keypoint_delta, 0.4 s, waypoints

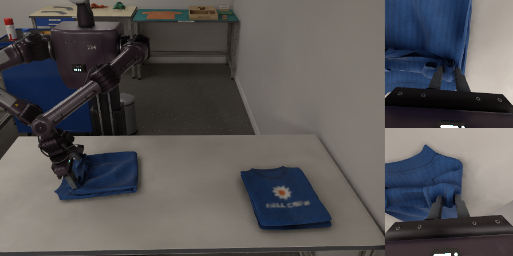R -512 900 1295, 55 83 9, -17 0 99, 27. L -475 899 1098, 24 97 4, 17 0 -99, 26. Base. Camera 1753, 1 50 87, 100 -1 0

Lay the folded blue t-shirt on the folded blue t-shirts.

R511490502481513493479512502 L506495497493501493491501504
